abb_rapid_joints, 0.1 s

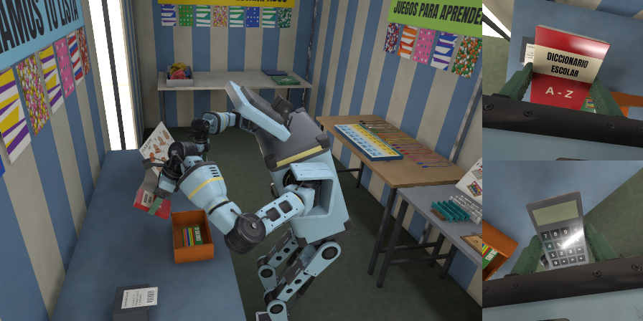R joints 102 67 -73 120 -89 99 -103, 417 -327 209, -1 0 -100, -42 -91 0, 65. L joints 112 47 -56 100 71 -104 44, 577 291 393, 50 1 -87, 1 -100 0, 81. Torso joints 438. Base. Camera 422 1246 1041, -12 -88 -46, -99 11 4
T_ROB_R: MoveAbsJ [102.1,67.4,-72.5,119.7,-89.3,98.7,-103.2], vmax, fine, tool0;
T_ROB_R: g_MoveTo 65.3;
T_ROB_L: MoveAbsJ [111.7,47.0,-55.5,99.8,70.6,-103.5,44.3], vmax, fine, tool0;
T_ROB_L: g_MoveTo 81.5;
Set_torso [437.6];
Set_base [0.0,0.0,0.0];

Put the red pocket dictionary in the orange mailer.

T_ROB_R: MoveAbsJ [101.7,63.8,-72.9,119.8,-90.3,98.7,-101.8], vmax, fine, tool0;
T_ROB_R: g_MoveTo 56.4;
T_ROB_L: MoveAbsJ [109.3,48.4,-55.4,102.5,71.6,-103.8,46.4], vmax, fine, tool0;
T_ROB_L: g_MoveTo 71.6;
Set_base [0.1,-0.1,0.0];
